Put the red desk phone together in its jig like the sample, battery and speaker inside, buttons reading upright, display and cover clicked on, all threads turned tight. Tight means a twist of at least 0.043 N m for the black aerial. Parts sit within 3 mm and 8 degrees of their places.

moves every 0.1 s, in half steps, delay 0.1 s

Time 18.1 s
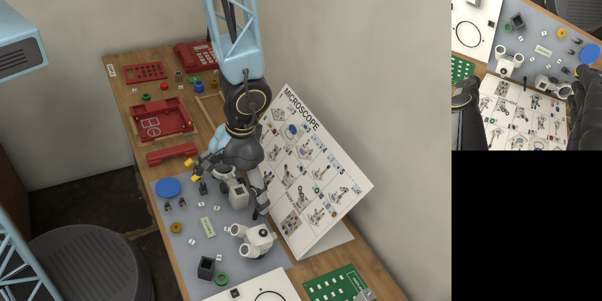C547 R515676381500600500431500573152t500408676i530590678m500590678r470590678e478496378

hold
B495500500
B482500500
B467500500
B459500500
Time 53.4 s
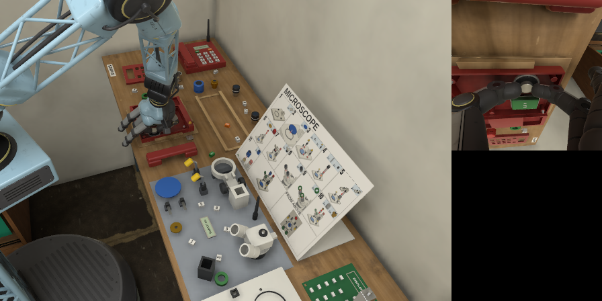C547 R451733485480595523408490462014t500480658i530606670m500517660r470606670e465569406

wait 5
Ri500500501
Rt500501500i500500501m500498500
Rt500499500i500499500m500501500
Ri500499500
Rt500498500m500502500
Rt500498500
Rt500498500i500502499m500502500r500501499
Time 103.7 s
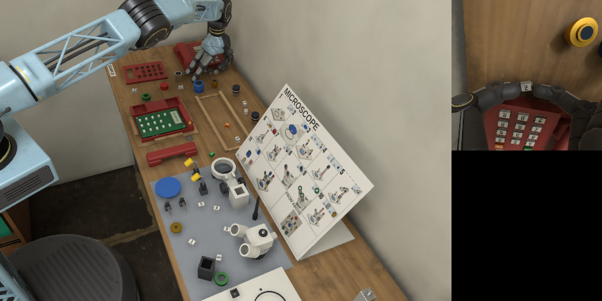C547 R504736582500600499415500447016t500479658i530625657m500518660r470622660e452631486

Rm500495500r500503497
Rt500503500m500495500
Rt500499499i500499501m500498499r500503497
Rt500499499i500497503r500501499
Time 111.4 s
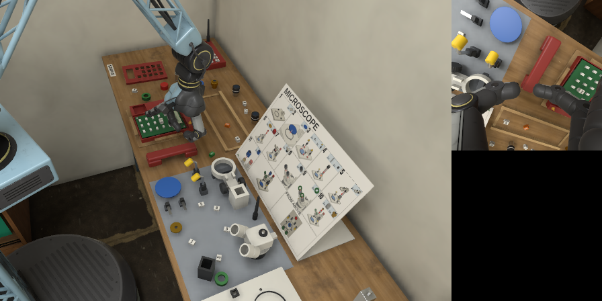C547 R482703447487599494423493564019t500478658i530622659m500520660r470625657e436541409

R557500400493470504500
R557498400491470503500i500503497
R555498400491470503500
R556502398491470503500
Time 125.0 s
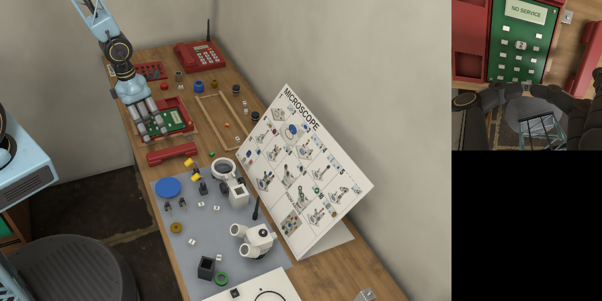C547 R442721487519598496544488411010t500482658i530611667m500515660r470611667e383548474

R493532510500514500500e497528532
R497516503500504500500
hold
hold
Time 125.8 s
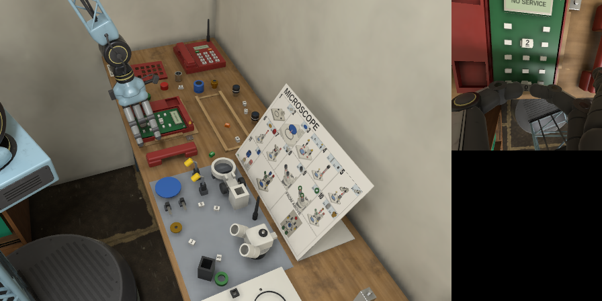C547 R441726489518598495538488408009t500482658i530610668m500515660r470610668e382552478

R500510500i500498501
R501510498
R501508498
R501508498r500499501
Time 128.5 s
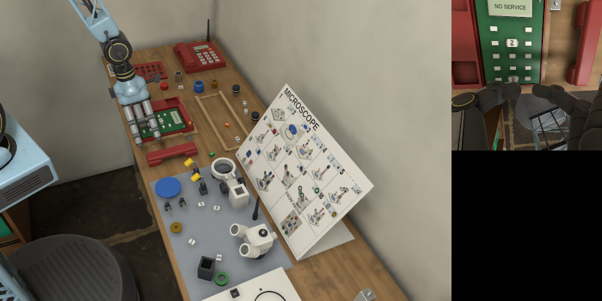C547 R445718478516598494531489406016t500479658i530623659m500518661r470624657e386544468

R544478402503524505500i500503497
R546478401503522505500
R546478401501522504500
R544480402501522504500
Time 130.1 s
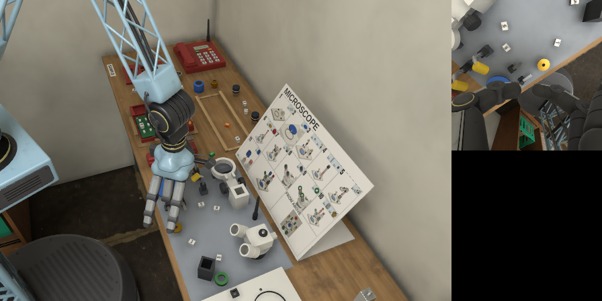C547 R482710396501600498466498406016t500479658i530622659m500518661r470624657e431542427

R532560434502514501500
R528558440502514501500
R523550451502512501500
R515540465501508498500
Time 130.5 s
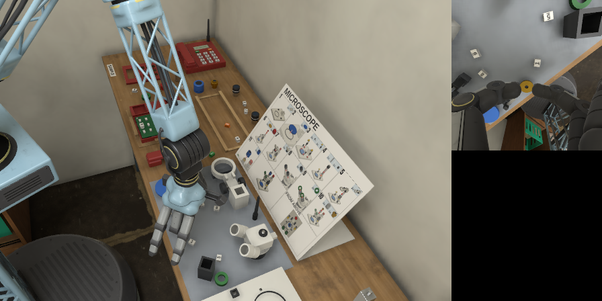C547 R488722382499600500456499410016t500479658i530622659m500518661r470624657e448552419

R508524479501504498500
R502510492
hold
hold
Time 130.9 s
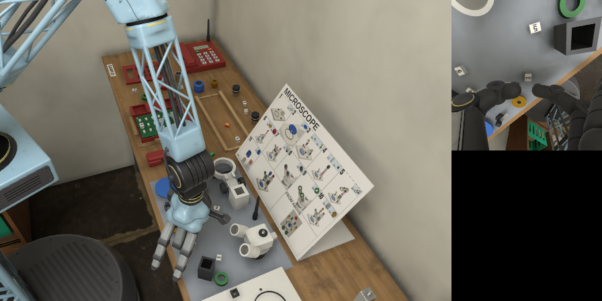C547 R490727378500600500454500411016t500479658i530622659m500518661r470624657e451555415

R500500500
R499508498
R499518496
R500522494
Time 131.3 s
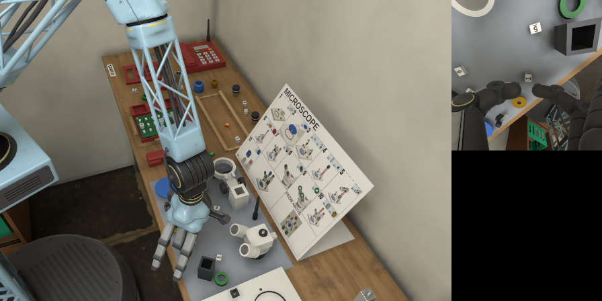C547 R490728378500600500454500411016t500479658i530622659m500518661r470624657e452556414

R500522494
R499520496
R501518498
R500516500
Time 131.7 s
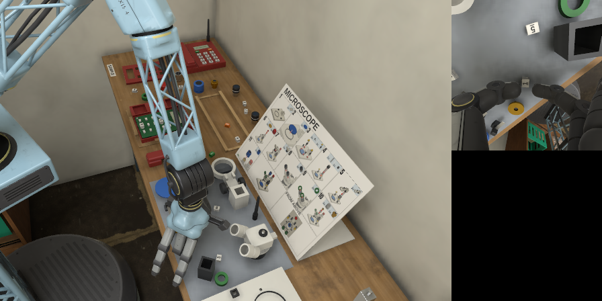C547 R490733377500600500454500411016t500479658i530622659m500518661r470624657e455558412

R500516500
hold
R500504500
hold
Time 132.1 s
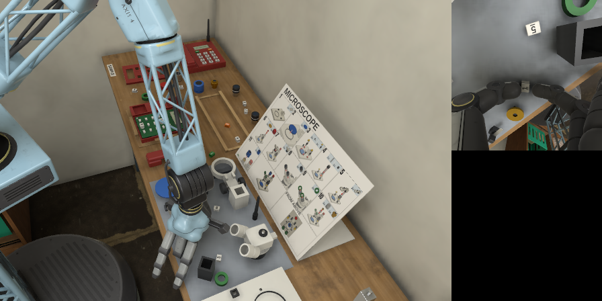C547 R490735377500600500454500411016t500479658i530622659m500518661r470624657e457560411

hold
Rt500502500i500503497m500498500
Rt500505500m500494500
hold
Rt500505500i500503497m500494500
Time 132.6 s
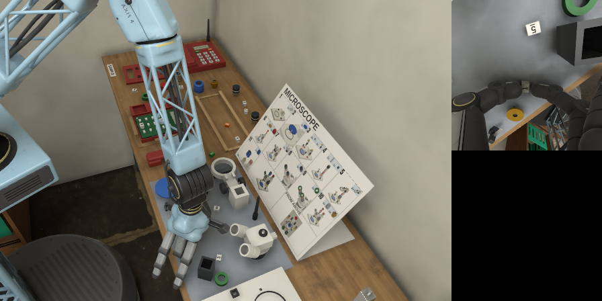C547 R490735377500600500454500411009t500482658i530622660m500514661r470624657e457560411

Rt500504500m500494500
Rt500501500m500498500
Rt500500499i500502498m500497498r500498502
Rt500500498i500501499r500496504
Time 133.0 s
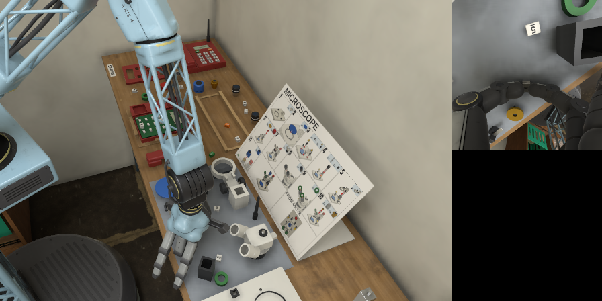C547 R490735377500600500454500411005t500484659i530621661m500512661r470624657e457560411

Ri500500499r500495504
Ri500500499r500494505
hold
Ri500503498m500499499r500497503
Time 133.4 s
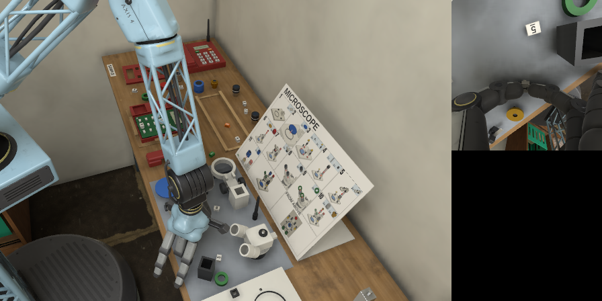C547 R490735377500600500454500411006t500483658i530615665m500512660r470618662e457560411

hold
R499494502m500498499r500498502
R498474508t500502499i500502498r500500499
R495452515498502499500m500497499
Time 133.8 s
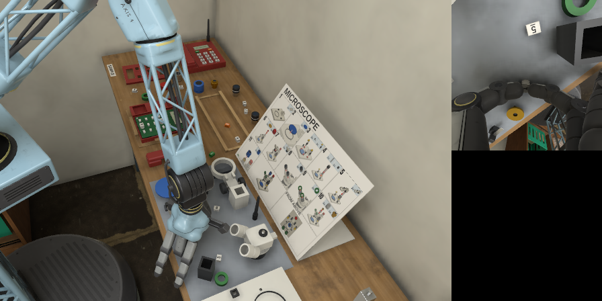C547 R490733377500600500454500411006t500483658i530617663m500512660r470616664e455558412

R487436536498506499500i500499500r500501499
R482430555499510502500r500503498
R479428565499510502500
R481428563499510502500
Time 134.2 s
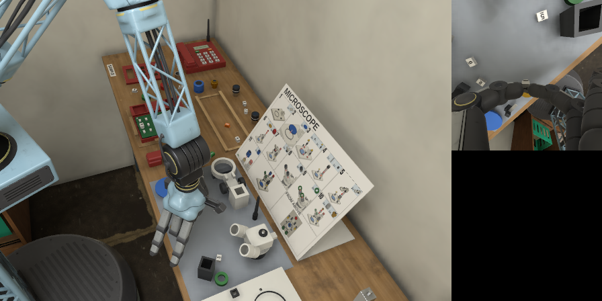C547 R487719387500600500449500414006t500483658i530611668m500512660r470616665e441549424

R480436567499510502500
R477452577499512502500
R474466586499514502500
R473474592499514502500
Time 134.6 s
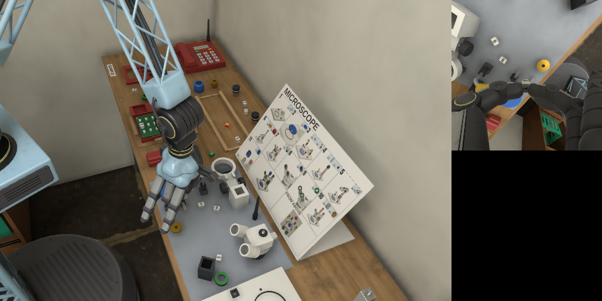C547 R482708403500600499441499419006t500483658i530611668m500512660r470617664e426542436

R472480594499514502500
R468486599499516502500
R467490603499516502500
R468496607499516502500
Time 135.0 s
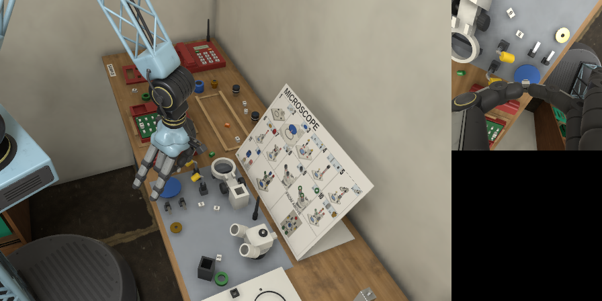C547 R476704424499600499432498426006t500483658i530611668m500512660r470617664e413540447

R468502607499516504500
R469512605499518502500
R469520604499518502500
R469524604499516502500
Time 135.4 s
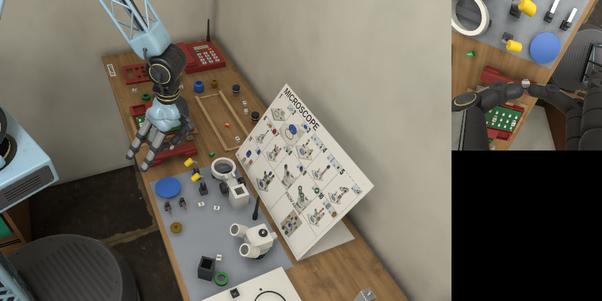C547 R469706446498600497423496436006t500483658i530611668m500512660r470617664e403544460

R470524606499516502500
R469524604499516502500
R469524604502516501500
R469524604502516501500
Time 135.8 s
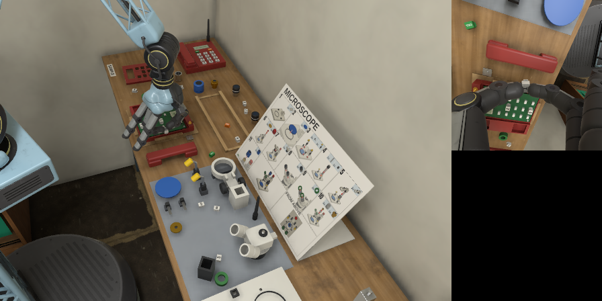C547 R463712468496600497416495446006t500483658i530611668m500512660r470617664e394550473

R469524603499516502500
R469524603499516502500
R470526602501516502500
R473528590502514501500
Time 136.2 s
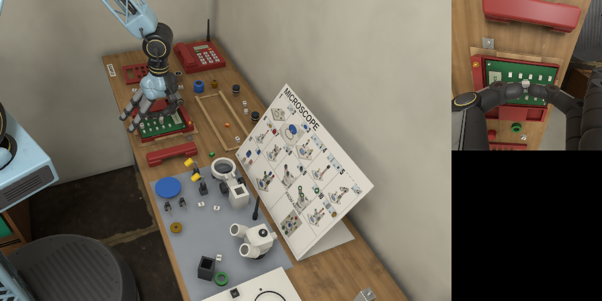C547 R456717490495600497410494456006t500483658i530611668m500512660r470617664e386558484

R480534575502512501500
R487538550502508501500
R495536524
R498522506
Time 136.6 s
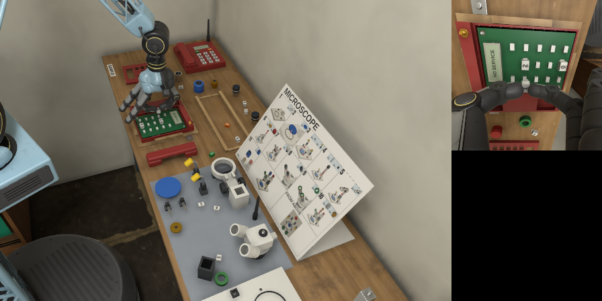C547 R453725502494600497408494462006t500483658i530611668m500512660r470617664e384565491

hold
R500500500
R501500498500500500500
hold
Rm500497498r500499500
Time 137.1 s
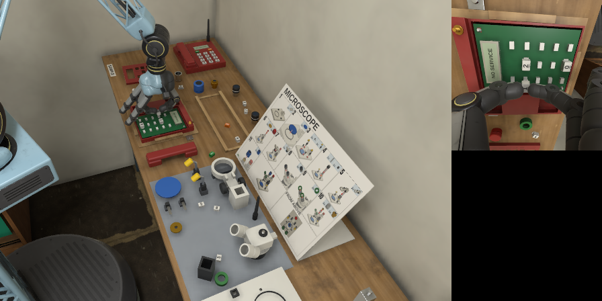C547 R453725502494600498408494462006t500483658i530611668m500512660r470617664e385566491

R501504498500502500500t500503499i500505496m500496498r500499501
R502506494r500499501
R502508494r500496503
R501508498r500499501
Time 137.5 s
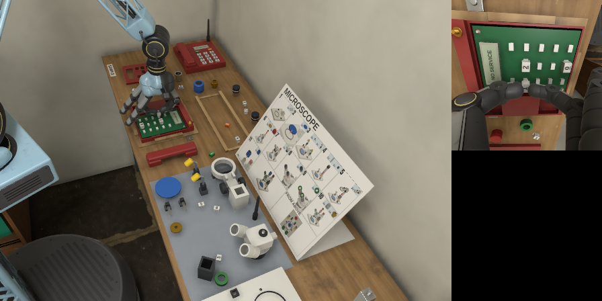C547 R453726501494600498407494463006t500483658i530611668m500512660r470616664e385566492

R500510500
R500510500i500504497r500500499
R500510500r500500499
R500508500r500499500
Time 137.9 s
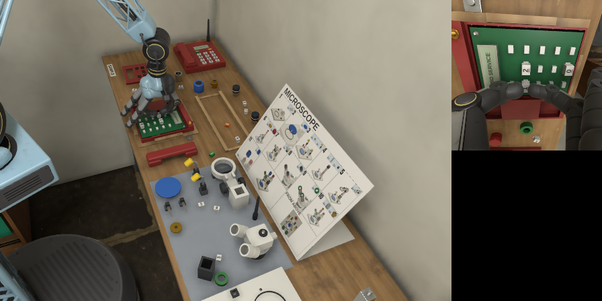C547 R453728501494600498407494463006t500483658i530611668m500512660r470614666e386568492

Rr500495503
R500500500
hold
hold
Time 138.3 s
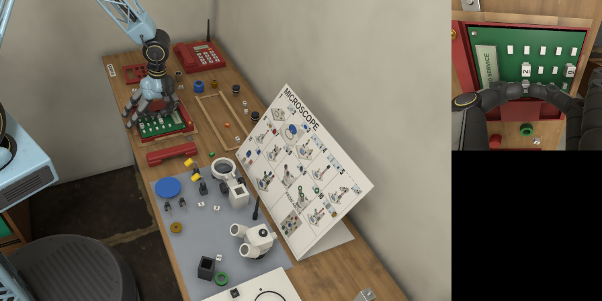C547 R453729501494600498407494463006t500483658i530611668m500512660r470609668e386568493

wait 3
Rt500502499i500503498m500497498
Rt500501500i500501499m500499500
Rt500499500i500501500m500501500
Ri500499501
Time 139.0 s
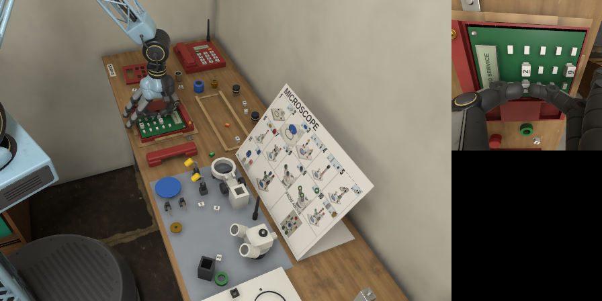C547 R453729501494600498407494463006t500483658i530613667m500512660r470609669e386568493

Rt500498500m500502500
Rt500498500
Rt500496500i500502499m500504500r500502499
Rt500495500m500505500
Rt500494500
hold
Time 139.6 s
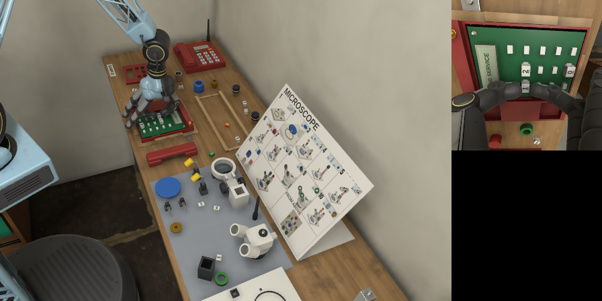C547 R453729501494600498407494463014t500479658i530612668m500517660r470611668e386568493

R501496498t500496500
R502474494500496500500
R502450486502488499500t500501501i500505496m500501500r500504497
R505440456505466497500t500503501i500507495r500509494
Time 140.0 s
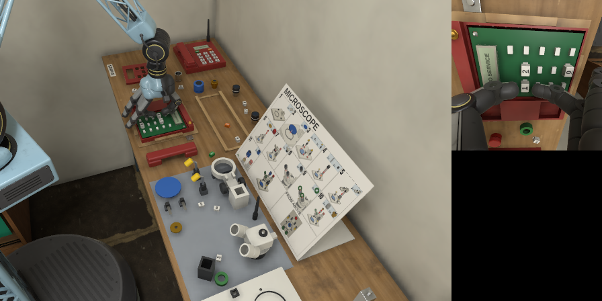C547 R454725501495600498408494461020t500475657i530611668m500518661r470611668e385564489

R509446428506442495500t500504500i500510492r500511492
R512456412507430496500r500509493
R510460409507428496500i500509493r500505496
R512462410509430497500i500505496r500503497
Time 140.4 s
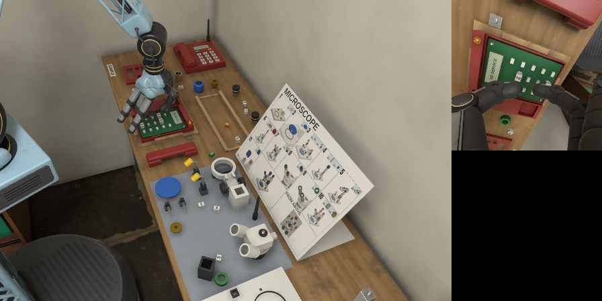C547 R455715486498600501432499427017t500478658i530618662m500519661r470622659e392548471

R512462410509430498500i500505495
R512464410508428500500i500503497r500503497
R512464412508428500500
R514464412508428502500
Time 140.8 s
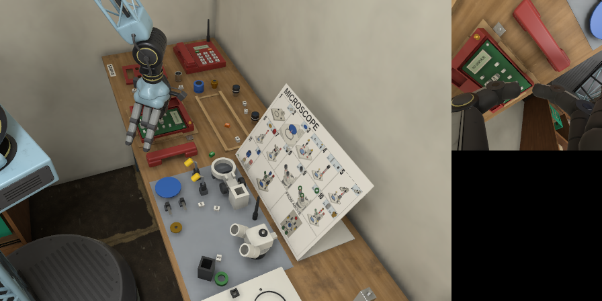C547 R458707467497600507478506403017t500479658i530624657m500519661r470622660e402537449

R514462412507428504500
R514464412507428504500
R513466408507428506500
R513474408506426508500
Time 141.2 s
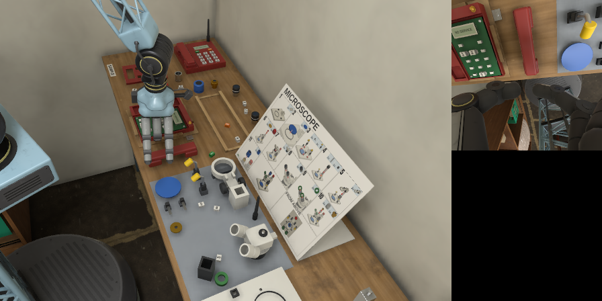C547 R460699448490599509529512405017t500479658i530624657m500519661r470622659e406532432

R515488408506426508500
R515500408503424509500
R514504410502424509500
R516506411502426509500
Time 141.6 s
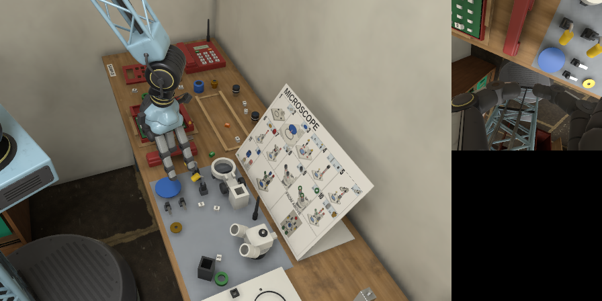C547 R463697429480598505574518435017t500479658i530624657m500519661r470622659e413532425

R514506410499426510500
R514506410497424510500
R512508412497424510500
R511522414496428507500
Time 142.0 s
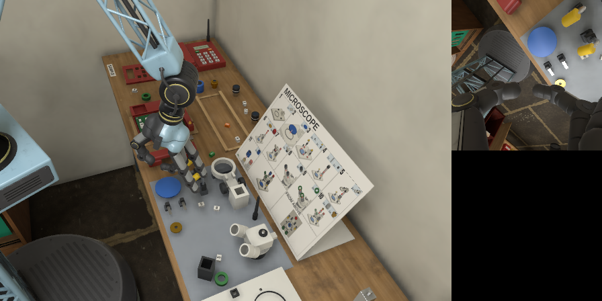C547 R466698409474596492595525483017t500479658i530624657m500519661r470622659e421535421

R512544418494432507500
R509568442494450505500
R504582472495474503500
R502578492
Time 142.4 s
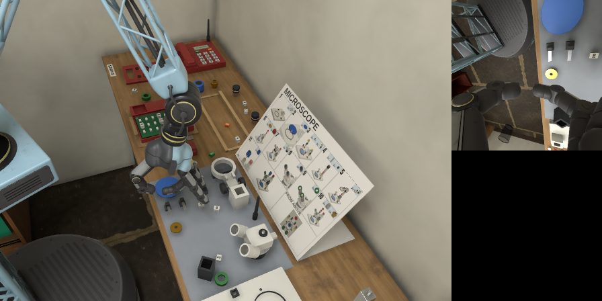C547 R468709394475595479593530522017t500479658i530624657m500519661r470622659e433542422

R502562501
R500538500
hold
hold
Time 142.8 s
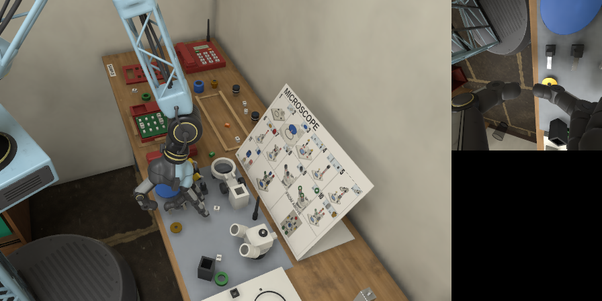C547 R468720394475594478592530523017t500479658i530624657m500519661r470622659e441548425

hold
hold
R500502500
R501506502
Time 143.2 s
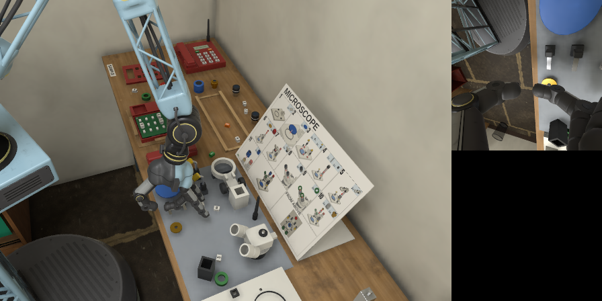C547 R468720394475594478593530523017t500479658i530624657m500519661r470622659e440548425

R501510502
R503510503
R501510502
R502510501
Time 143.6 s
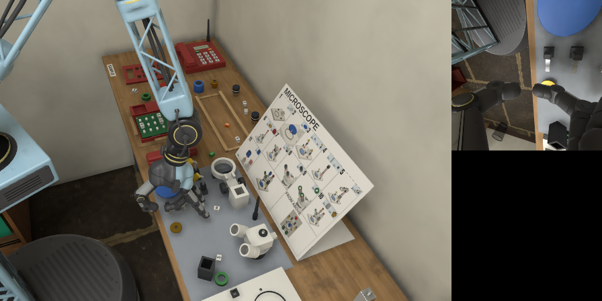C547 R468722394475594478593530523017t500479658i530624657m500519661r470622659e442550426

R500512500
R500512500
R500512500
R500512500
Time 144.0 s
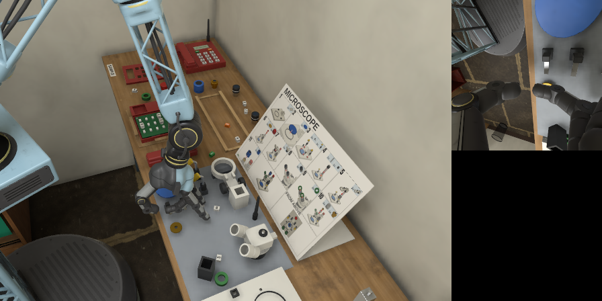C547 R468725394475594478593530523017t500479658i530624657m500519661r470622659e444552426

R500510500
R500498500
hold
Ri500498502
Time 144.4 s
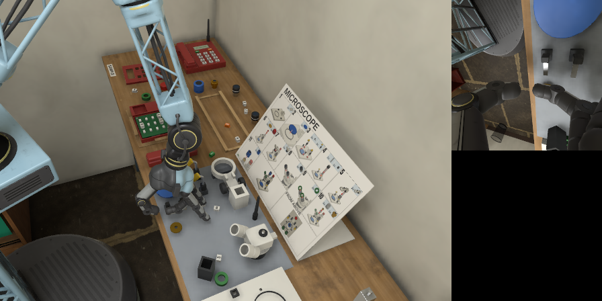C547 R468725394476595478593529523017t500479658i530625656m500519661r470622659e444552426

Ri500499501
hold
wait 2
R500502500
R498504499
